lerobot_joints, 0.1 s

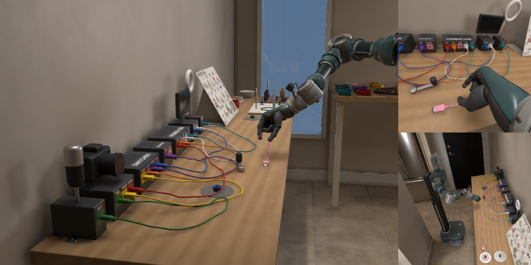R joints 93 54 -122 125 -160 55 -44, 520 -108 82, 22 45 -86, 91 -41 2, 13, tips 14 27 124, 15 67 125, 7 44 74, -10 40 66, -21 39 59. Torso joints 739. Base. Camera 268 1391 454, 31 -92 -23, -95 -31 -2
{"j1.pos": 93.3, "j2.pos": 54.5, "j3.pos": -121.8, "j4.pos": 124.6, "j5.pos": -160.1, "j6.pos": 55.2, "j7.pos": -44.0, "grip.pos": 14, "thumb_x.pos": 14.4, "thumb_y.pos": 27.3, "thumb_z.pos": 124.0, "index_x.pos": 15.2, "index_y.pos": 67.1, "index_z.pos": 125.4, "middle_x.pos": 6.6, "middle_y.pos": 43.8, "middle_z.pos": 74.1, "ring_x.pos": -10.2, "ring_y.pos": 40.3, "ring_z.pos": 66.0, "little_x.pos": -21.0, "little_y.pos": 38.9, "little_z.pos": 59.3, "t1.pos": 739.1, "forward.pos": 0.0, "left.pos": 0.0, "turn_left.pos": 0.0}

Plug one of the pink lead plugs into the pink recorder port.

{"j1.pos": 92.5, "j2.pos": 55.8, "j3.pos": -122.9, "j4.pos": 120.2, "j5.pos": -159.3, "j6.pos": 37.2, "j7.pos": -57.5, "grip.pos": 13, "thumb_x.pos": 14.0, "thumb_y.pos": 28.0, "thumb_z.pos": 123.6, "index_x.pos": 15.1, "index_y.pos": 66.9, "index_z.pos": 125.4, "middle_x.pos": 6.5, "middle_y.pos": 43.7, "middle_z.pos": 73.7, "ring_x.pos": -10.2, "ring_y.pos": 40.3, "ring_z.pos": 66.1, "little_x.pos": -20.6, "little_y.pos": 38.9, "little_z.pos": 59.5, "t1.pos": 740.2, "forward.pos": 0.0, "left.pos": 0.1, "turn_left.pos": 0.0}
